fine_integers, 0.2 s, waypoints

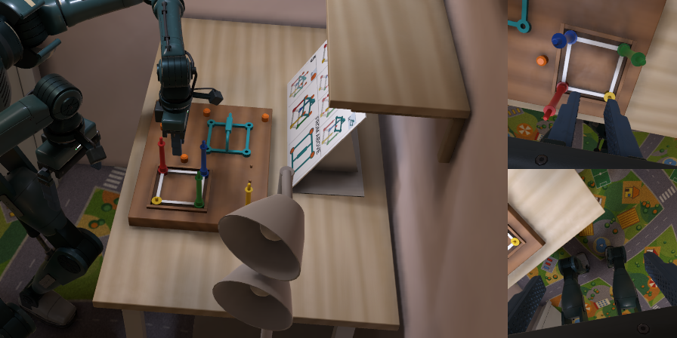R 412 -60 316, 0 0 -100, 0 -100 0, 110. L 446 233 187, 0 1 -100, 42 -91 -1, 28. Base. Camera 1065 -677 1262, -29 63 -72, 88 47 5
41225,-5958,31567,31413,-3,-2,11000,44563,23296,18736,-30593,-6691,-26,2799,0,0,0

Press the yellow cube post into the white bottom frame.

41225,-5953,31560,31421,-1,-6,11000,49863,22448,18514,-30609,-6704,-92,2799,-15,20,1
